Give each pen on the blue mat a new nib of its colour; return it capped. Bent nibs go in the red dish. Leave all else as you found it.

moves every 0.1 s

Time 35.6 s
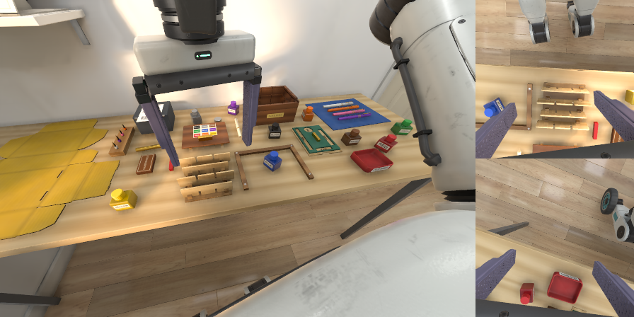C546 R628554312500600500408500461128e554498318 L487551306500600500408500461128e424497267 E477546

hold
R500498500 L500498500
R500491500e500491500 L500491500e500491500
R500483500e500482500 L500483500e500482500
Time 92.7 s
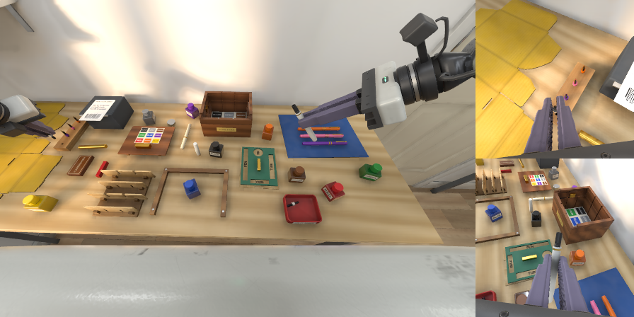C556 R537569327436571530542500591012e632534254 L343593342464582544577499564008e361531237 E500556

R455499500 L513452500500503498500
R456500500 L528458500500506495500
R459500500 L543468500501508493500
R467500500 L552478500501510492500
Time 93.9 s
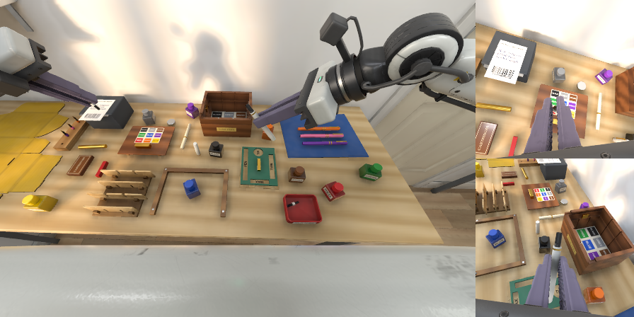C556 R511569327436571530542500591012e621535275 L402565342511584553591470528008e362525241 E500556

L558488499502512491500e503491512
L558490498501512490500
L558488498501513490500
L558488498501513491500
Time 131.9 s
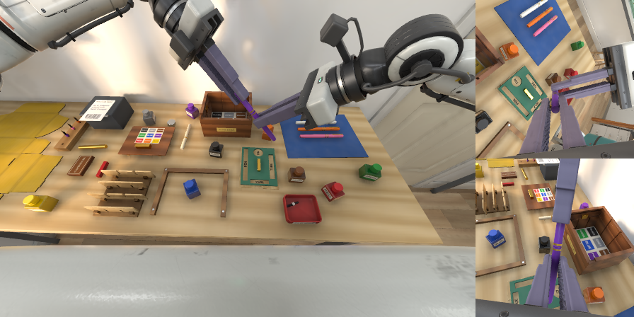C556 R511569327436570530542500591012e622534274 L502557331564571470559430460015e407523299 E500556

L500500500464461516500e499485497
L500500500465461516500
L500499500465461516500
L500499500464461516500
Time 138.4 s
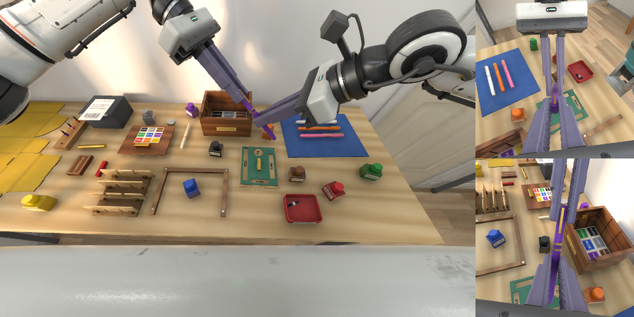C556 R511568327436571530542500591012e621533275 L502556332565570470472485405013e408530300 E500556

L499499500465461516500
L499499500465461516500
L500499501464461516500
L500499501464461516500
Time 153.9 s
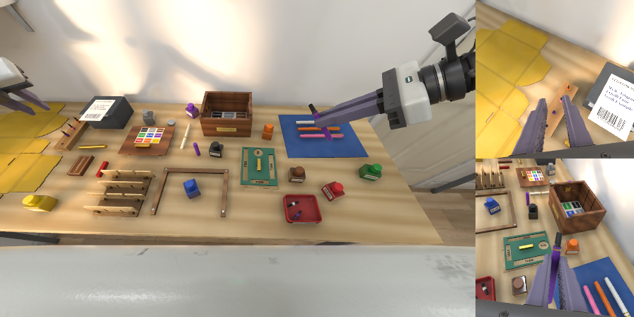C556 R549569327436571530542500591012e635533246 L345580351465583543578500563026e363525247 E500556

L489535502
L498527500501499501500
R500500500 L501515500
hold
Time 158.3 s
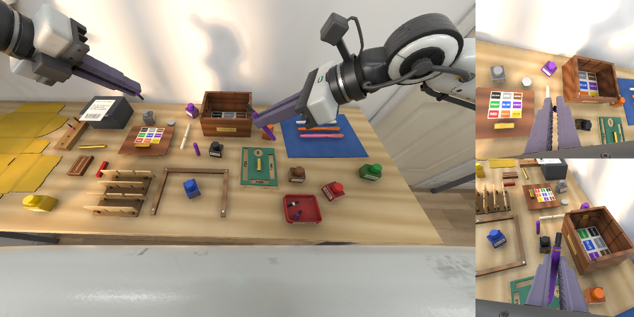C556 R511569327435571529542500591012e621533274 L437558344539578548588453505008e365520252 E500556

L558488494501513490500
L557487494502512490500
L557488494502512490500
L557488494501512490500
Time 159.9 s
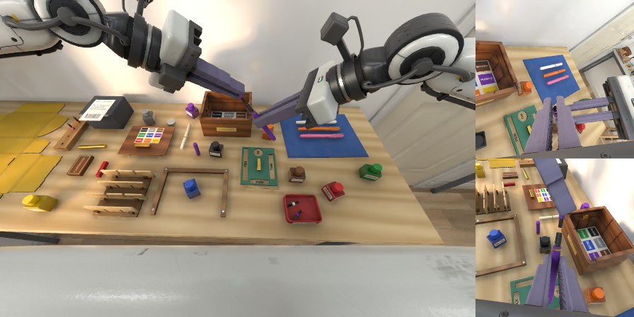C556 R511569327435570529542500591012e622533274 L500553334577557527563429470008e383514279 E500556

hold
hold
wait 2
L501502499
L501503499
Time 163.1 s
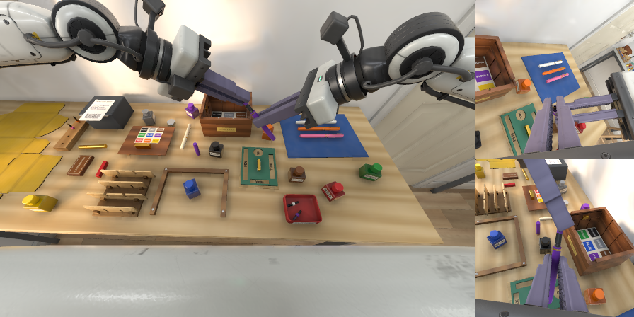C556 R511569327435570530542500591012e621533275 L503557333577557527563428470008e384515281 E500556

hold
hold
hold
hold
L499499500
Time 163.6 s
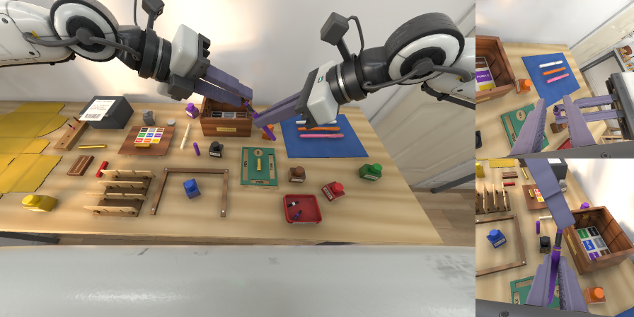C556 R511569327436571530542500591012e622533274 L503557333577557527563429470029e384515281 E500556

L493494500
L486488500
L478484501499498501500
L472486501496494504500
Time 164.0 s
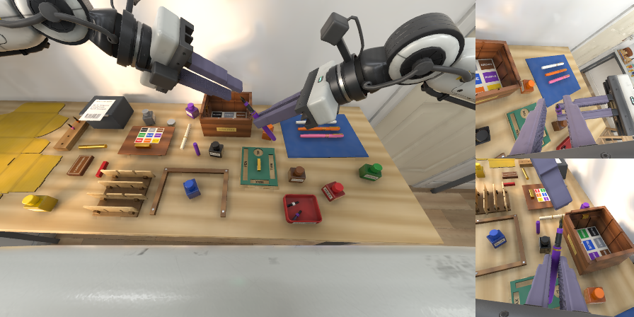C556 R511569327436571530542500591012e622533274 L496552333576559528565429473029e381515277 E500556

L471502501489486509500
L472520501482478514500e507472496
L472531502479473517500e516469504
L471534501479471518500e522471509
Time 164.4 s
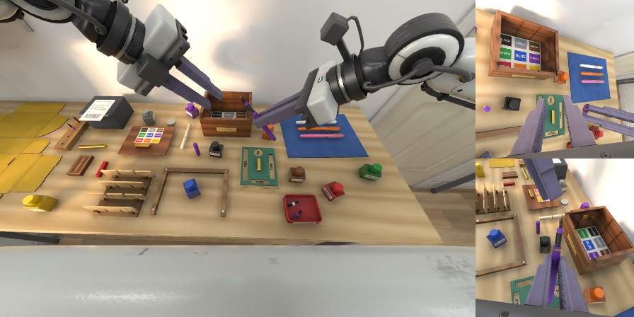C556 R511569327436571530542500591012e621533274 L483561334551580531581443515029e382505275 E500556

L471536499478471518500e527475514
L471535498478471518500e532479518
L472534497478471518500e535484521
L473533496478471517500
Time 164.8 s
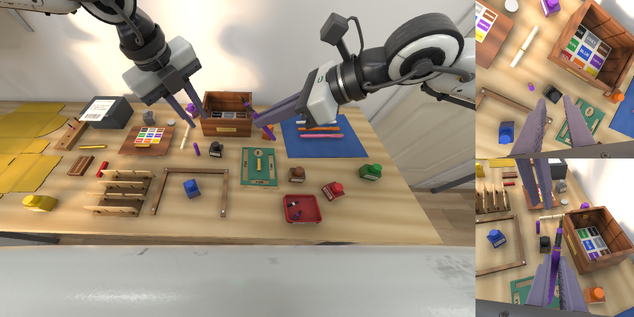C556 R511569327436571530542500591012e621533275 L471576333516597516574478564029e395496282 E500556

L478535496481475515500
L483537496486482512500
L491533498493490507500
L497526499
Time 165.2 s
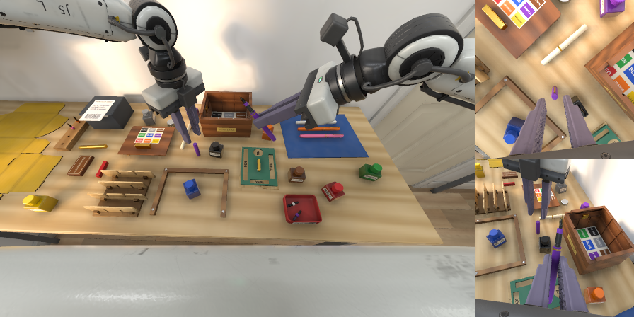C556 R511569327436571530542500591012e622533274 L465591331500600500558500581029e406499290 E500556

L500514500500500500500
L500504500
hold
hold
hold
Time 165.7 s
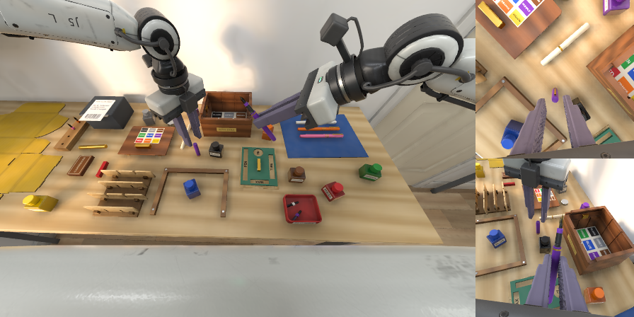C556 R511569327436571530542500591012e622533274 L464593331500600500558500581029e406501291 E500556

L500506500
L500513500
L500517500
L500518501
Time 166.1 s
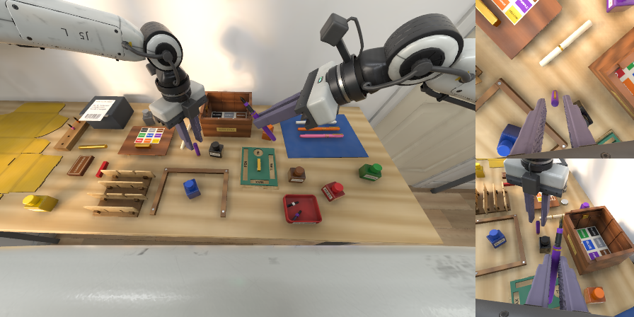C556 R511569327436571530542500591012e622533274 L464597331500600500558500581029e406503293 E500556

L500517500
L500514500
L500508500
hold
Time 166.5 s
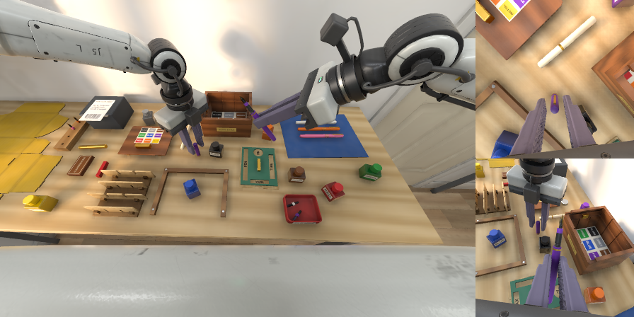C556 R511569327436571530542500591012e622533274 L464603332500600500559500581029e407505294 E500556

hold
L500499500500500500471
hold
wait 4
L500499500
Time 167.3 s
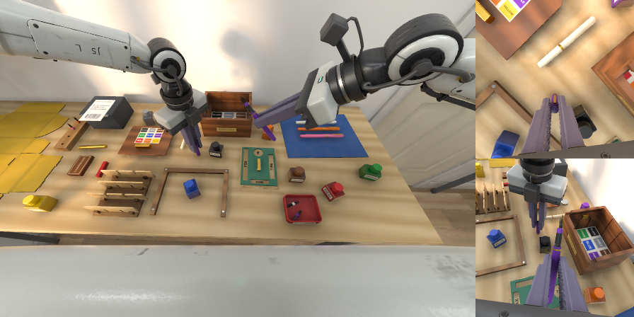C556 R511569327436571530542500591012e622533274 L464603332500600500559500581013e407505294 E500556

L500492500
L500483500
L500473500
L500465499500499500500
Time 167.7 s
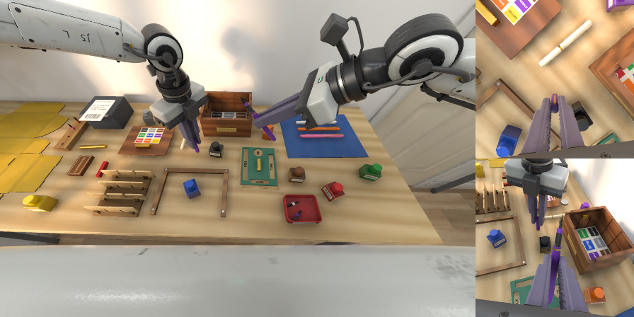C556 R511569327436571530542500591012e622533274 L464596332500600500558500581013e406502292 E500556

L504455500497496498500e499482490
L508448501494492495500e501485492
L515447503488485490500e503492497
L521449504483478486500
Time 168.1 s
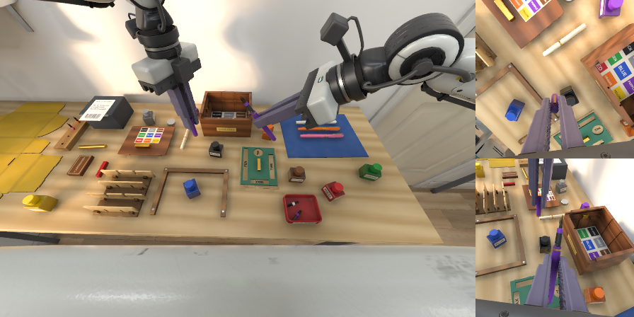C556 R511569327436571530542500591012e621533275 L468575332509599491547503588013e406496289 E500556

L526452505479473483500
L529453506478471482500
L530454508477470481500
L531457508478470481500
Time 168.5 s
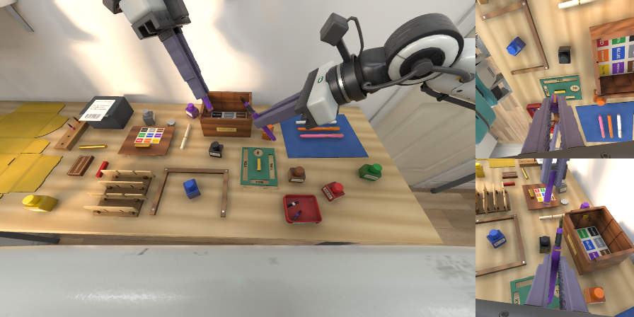C556 R511569327436571530542500591012e622533274 L480553335542586472511526596013e409499292 E500556

L531472505482475484500
L531488500487482488500
L525503496492490494500
L518511495
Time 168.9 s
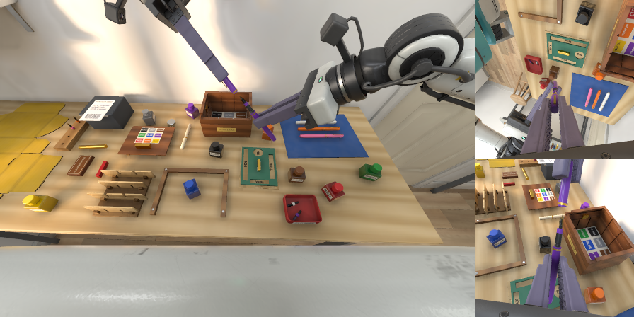C556 R511569327436571530542500591012e622533274 L491546335564571470492544589013e407502293 E500556

L511511496
L505507497
L502504499
L501502499
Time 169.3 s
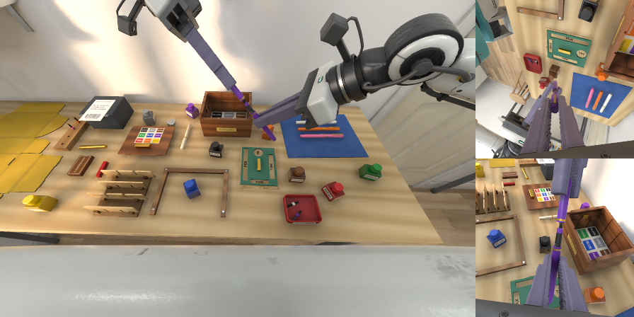C556 R511569327436571530542500591012e622533274 L496550334564571470491545589013e408503294 E500556

L501502499
L501501500
L501501500
hold
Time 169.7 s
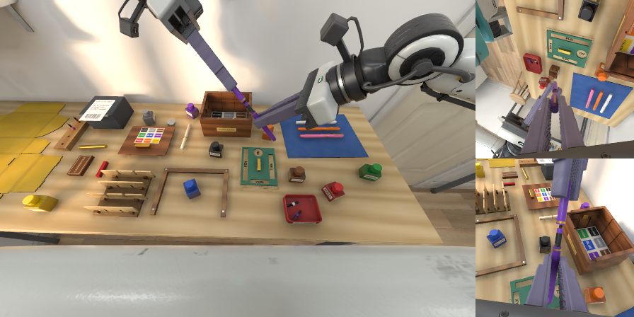C556 R511569327436571530542500591012e622533274 L496550334564571470491545589013e408503294 E500556

hold
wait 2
L500501500
L501502500
L502502500
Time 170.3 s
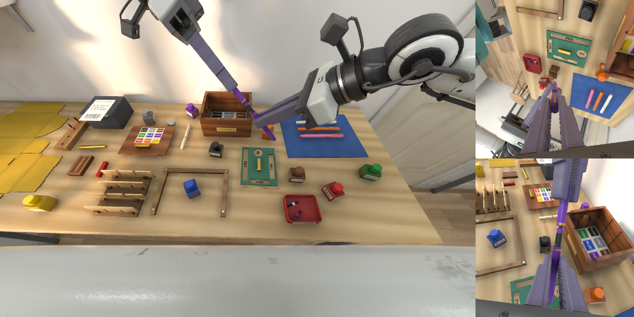C556 R511569327436571530542500591012e622533274 L497551334564571470491545589013e408504294 E500556

L503503499
L503503499
L503503499
L503503498
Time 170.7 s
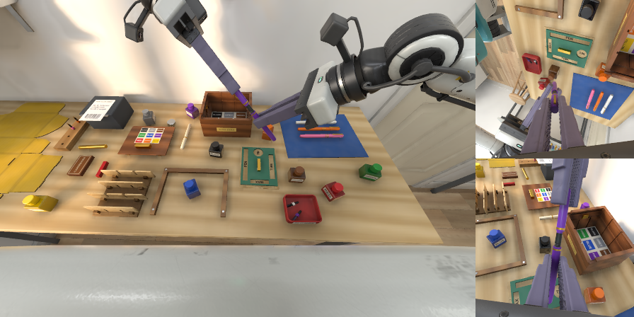C556 R511569327436571530542500591012e622533274 L498552333564571470491545589013e408504294 E500556

hold
hold
L499500500500500499500
L500500500
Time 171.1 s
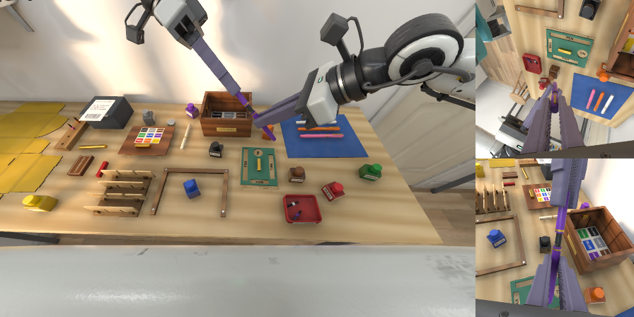C556 R511569327436571530542500591012e622533274 L498553333565570470492545589013e408504294 E500556

L501501500
L504504499
L507507497
L508509496
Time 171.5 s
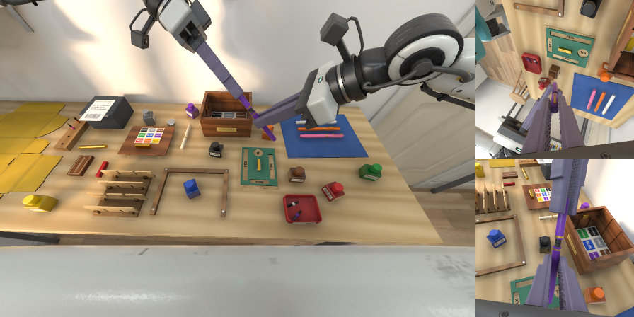C556 R511569327436571530542500591012e622533274 L500554332565570470492545589013e408505294 E500556

L507509496503503499500
L504505498515516493500
L503503498528531487500
L501501500534537484500
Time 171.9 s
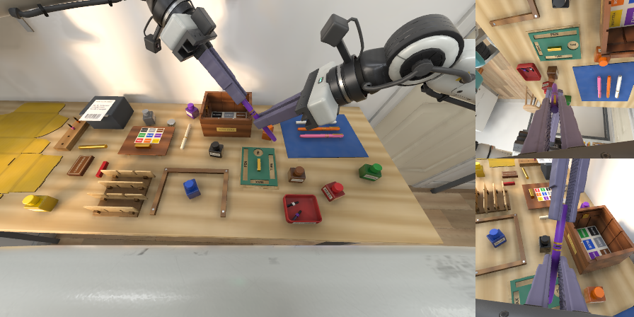C556 R512569327436571530542500591012e622533274 L502556331565570470525518595013e408508295 E500556

L501501499536539484500
L501501499536539483500e497512502
L501501499536539483500
L501501500536539484500
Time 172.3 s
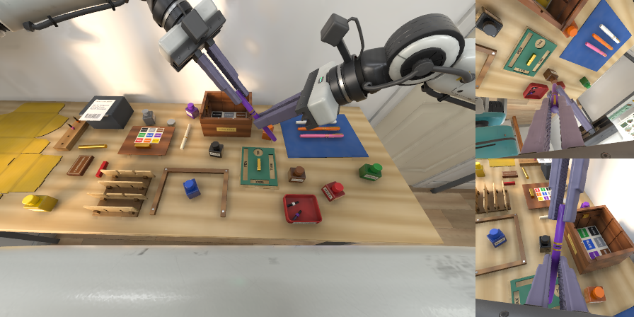C556 R512569327436571529542500591012e622533274 L502556331565570470566467568013e407514297 E500556

L501500500536539484500
L501501499536539483500
L501501499536539483500
L501501499536539483500
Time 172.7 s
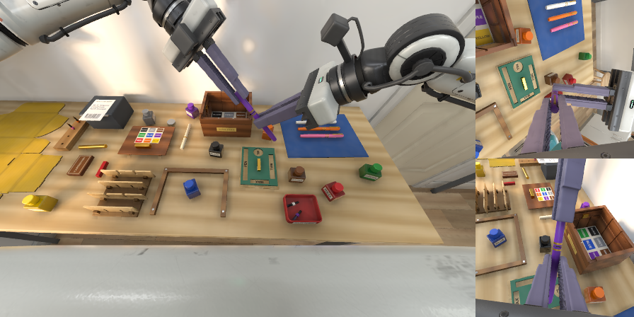C556 R512569327436571530542500591012e622533274 L502556331565570471570430486013e406520298 E500556

L501501500536540484500
L501501500536540484500
L501501499536539483500
L500501499535539483500e502510502
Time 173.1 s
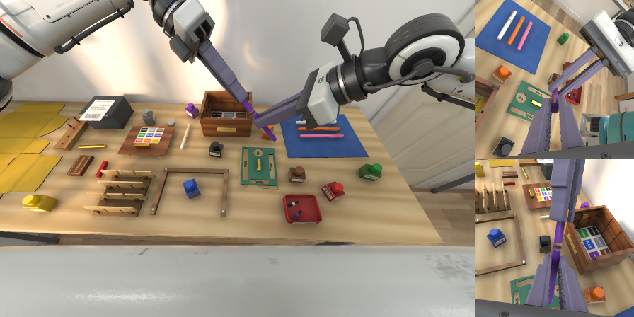C556 R512569327436571529542500591012e622533274 L502556331565570471524445420013e407526299 E500556

L500501499536539484500
L501501500536539484500
L501501500535539484500
L501501500535539484500
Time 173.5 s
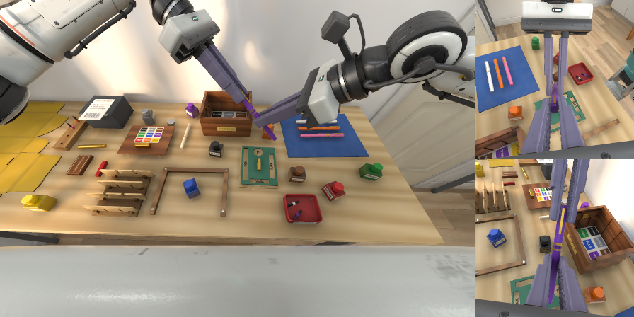C556 R512568327436571530542500591012e622533274 L502556331565570470470488405013e408530300 E500556

L501501499536539484500
L501501499536539484500
L501501499536539484500
L501501500536539484500
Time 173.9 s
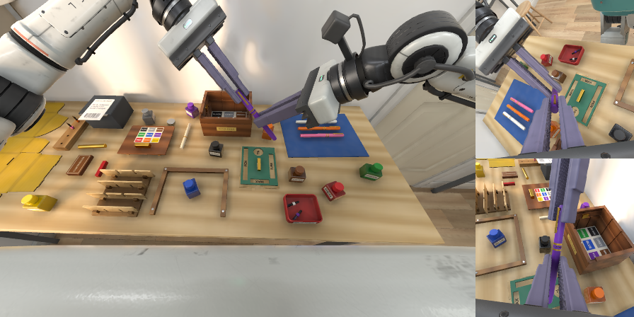C556 R512568327436571530542500591012e622533274 L502556331565571471428544446013e410535300 E500556

L501501500533536485500
L501501500520523490500e502504500
L501501500507508496500
hold
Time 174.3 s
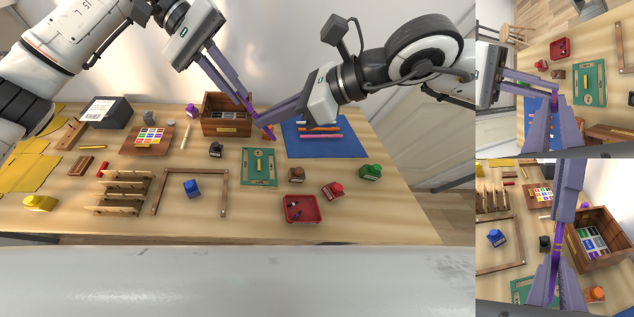C556 R512569327436571530542500591012e622533274 L502557331565570470425565491013e411538301 E500556

hold
L501501499500500500516
hold
hold
hold
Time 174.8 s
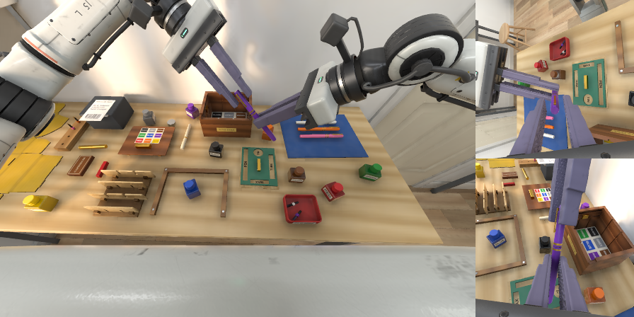C556 R511569327436571530542500591012e622533274 L502557331565570470425566491029e411538301 E500556

hold
hold
L499500500497497502500
L499500501485483507500
L500499501472469513500
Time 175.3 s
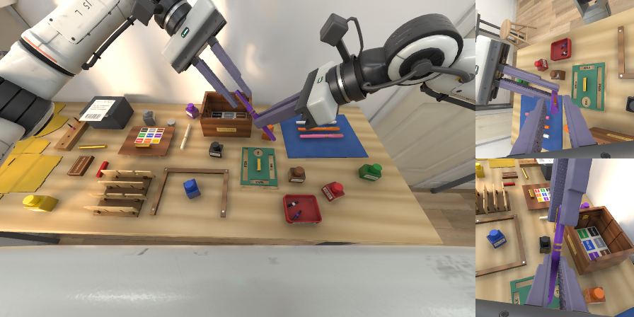C556 R511569327436571530542500591012e621533274 L502557331565570470424560477029e410537300 E500556

L500499500466463516500
L500500500465462516500
L500500500465461516500
L500500500464461516500
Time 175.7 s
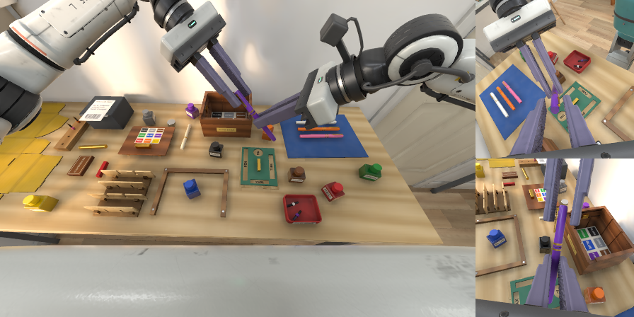C556 R511569327436571530542500591012e622533274 L502557331564571470441522422029e409533300 E500556

Re500500500 L500500500464461516500e496487498
L499500500465461516500
L499499500465461516500
L500499500464462516500
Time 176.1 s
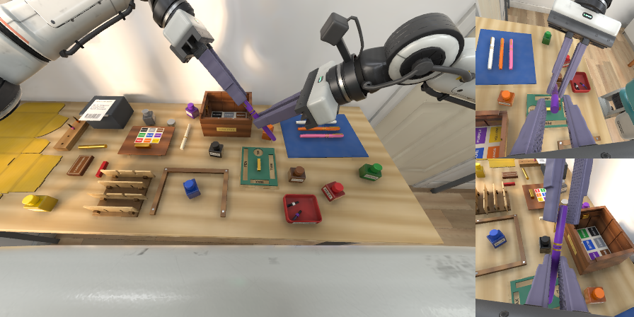C556 R511569327436571530542500591012e622533274 L502556331565570471504459409029e407528299 E500556

L500500500464462516500
L500500500465461517500
L500500500465461517500
L500500500465461516500
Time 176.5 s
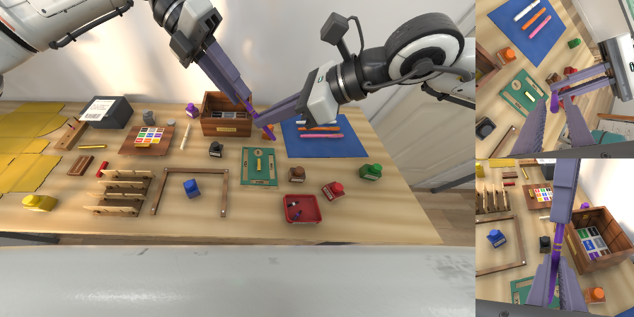C556 R511569327436571530542500591012e622533274 L502556331564571470559430460029e407523299 E500556

L500500501465461516500
L499500500464462516500e500484497
L500499500464462516500
L500499500465461517500
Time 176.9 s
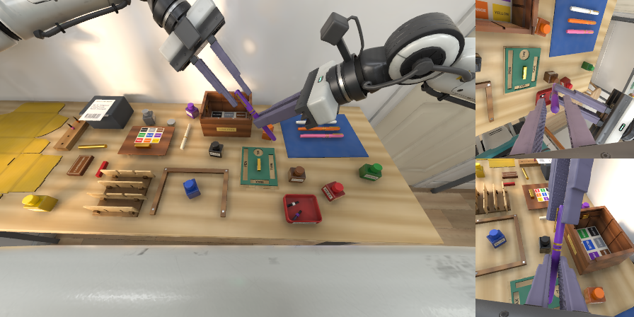C556 R511569327436571530542500591012e622533274 L502556331565570470576446537029e406517297 E500556

L500500500465461517500
L499500500465462516500
L500500500465462516500
L500500500464461516500
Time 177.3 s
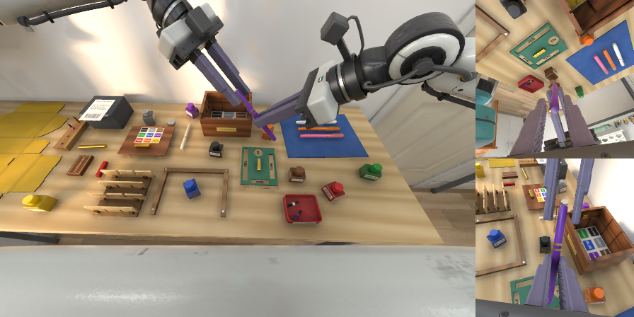C556 R511569327436571530542500591012e622533274 L501556331565570470550490586029e407511296 E500556

L500499500464461516500
L500499500465462517500
L500500500465462517500
L500500500467464515500
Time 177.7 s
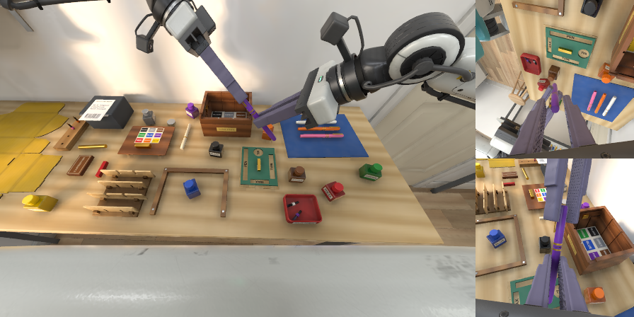C556 R511569327436571530542500591012e621533274 L502556331564571470483551585029e409504295 E500556

L500500500479478509500
L500500500493492503500
L500501500499499501500
hold
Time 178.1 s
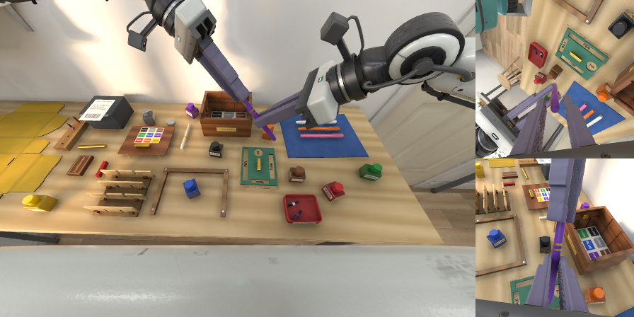C556 R511569327436571530542500591012e622533274 L502556331565570471463563568029e410502294 E500556

hold
L500500500500500500471
hold
hold
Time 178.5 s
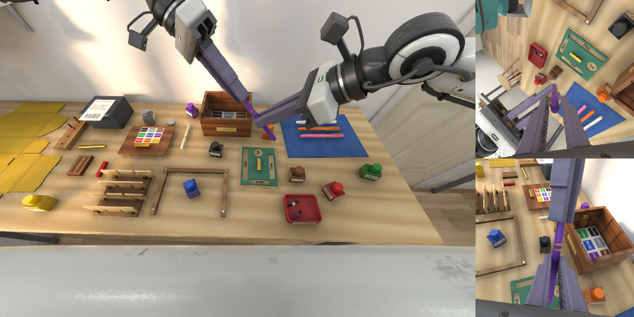C556 R511569327436571530542500591012e622533274 L502556331564570470463563568014e410502294 E500556

hold
hold
hold
L500500500503503499500
L500500500515516493500e498503501
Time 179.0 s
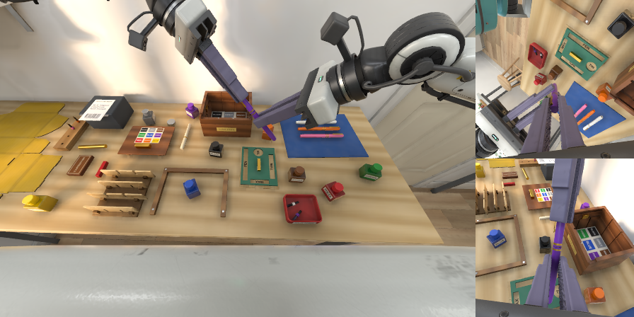C556 R511569327436571530542500591012e622533274 L502556331564571470464562570013e410502294 E500556

L500500500528531487500
L500500500534537484500
L500500500535538483500
L499500500535539483500
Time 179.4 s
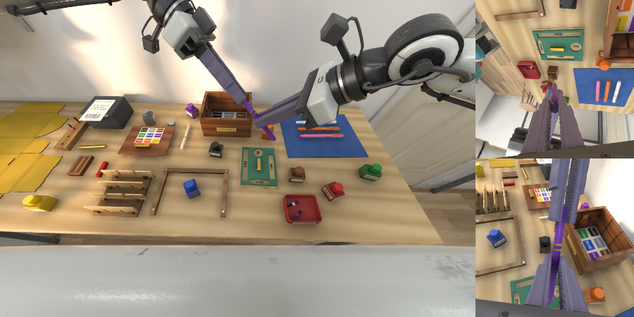C556 R511569327436571530542500591012e622533274 L502556331565570470518523595013e408508295 E500556

L499500500536539484500
L500500500536538484500
L500500500535538484500
L500500500535539484500
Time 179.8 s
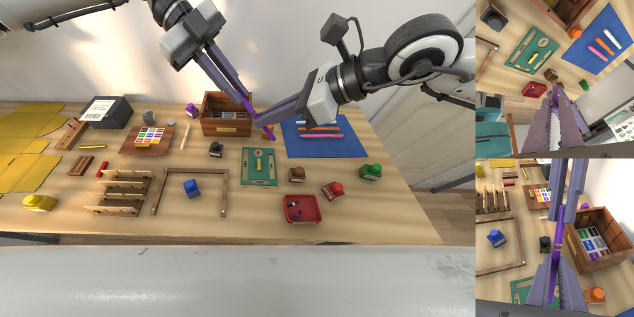C556 R511569327436570530542500591012e622533274 L502556331564571471567466566013e406515297 E500556

L500500500535539483500
L500500500535539483500
L500500500535538484500e500511502
L500500500535538484500
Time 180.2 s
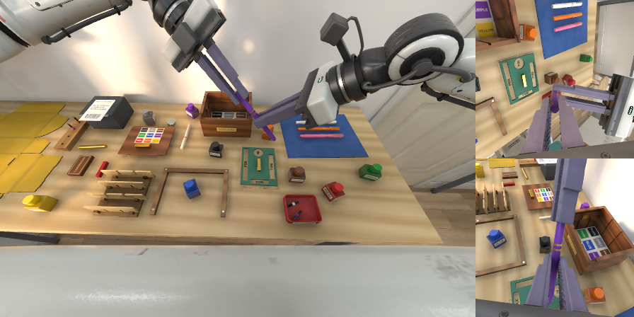C556 R511569327436571530542500591012e622533274 L502556331564570470572431494013e406521298 E500556

L500500500536539483500
L500500500536539483500
L500500500535539484500
L500500500535539484500
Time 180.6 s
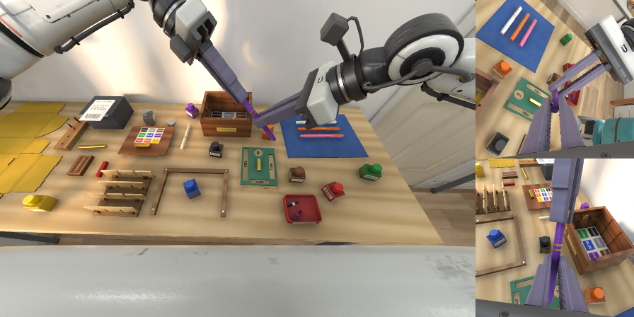C556 R511569327436570530542500591012e622533274 L502556331564570470531441426013e407527299 E500556

L500500500535538484500e500508500
L500500500536538484500
L500499500536539484500
L500500500535539484500
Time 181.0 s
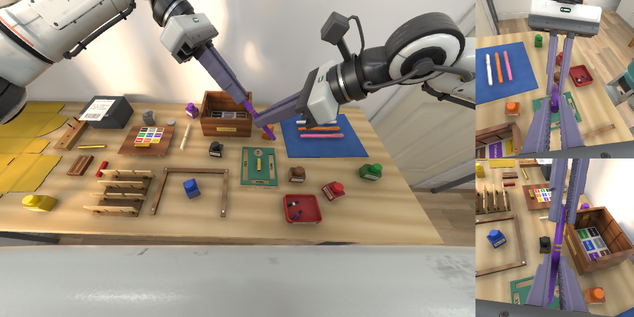C556 R511569327435570530542500591012e622533274 L502556331564571471469489405013e408530300 E500556

L500500500535539483500
L500500500536539483500
L500500500536539484500
L500500500536539484500
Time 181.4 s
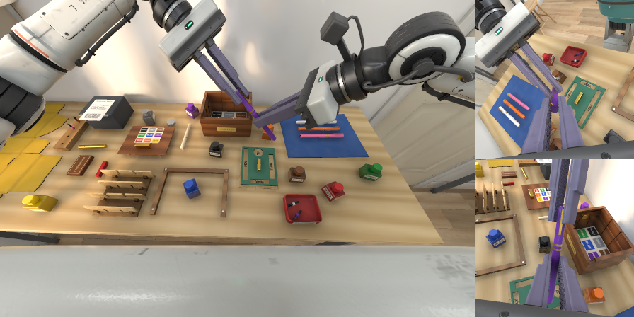C556 R511569327436571530542500591013e622533274 L502556331565570471428544446013e410535300 E500556

L500499500533537485500
L500500500521524490500
hold
hold
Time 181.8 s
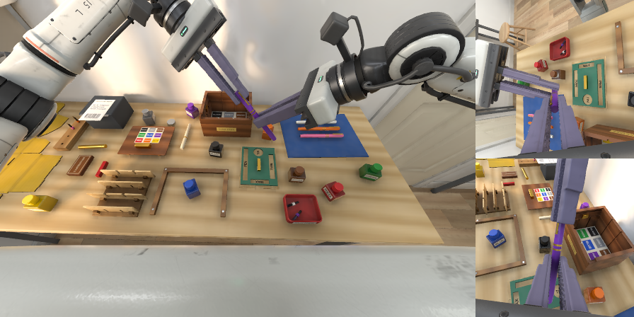C556 R511569327436571530542500591012e622533274 L502556331565570470425565490013e411538301 E500556

L499500499501500500500
hold
L500500500
L500500500500500500516
